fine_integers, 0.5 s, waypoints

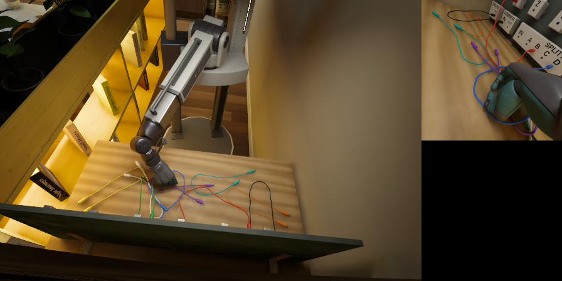R 582 -200 0, -13 21 -97, 86 51 0, 0, tips 18 36 104, 19 56 103, 6 36 87, -8 32 78, -18 32 70. Base. Camera 1011 -161 899, -57 15 -81, 12 99 9
58207,-19956,-42,-14427,-25385,-1827,0,1767,3626,10380,1933,5554,10298,644,3626,8710,-836,3173,7805,-1822,3208,7036,0,0,0

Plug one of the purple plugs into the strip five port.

58136,-20030,-648,-14439,-25397,-1812,47,1739,4154,10398,2034,4945,10149,608,3632,8665,-836,3162,7761,-1775,3241,7064,23,-7,1
